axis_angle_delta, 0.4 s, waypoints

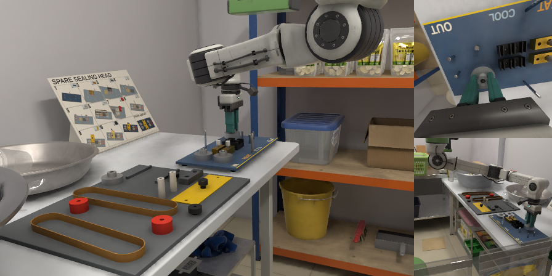R 764 -443 66, 0 0 -100, -1 100 0, 23. Base. Camera 206 779 348, 46 -86 -23, -88 -47 -4

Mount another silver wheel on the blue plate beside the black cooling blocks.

position: 0.0 0.0 -1.1; rotation: -0.47 -0.16 -0.87 0.3; gripper: 1.3
base: 0.0 0.0 0.0
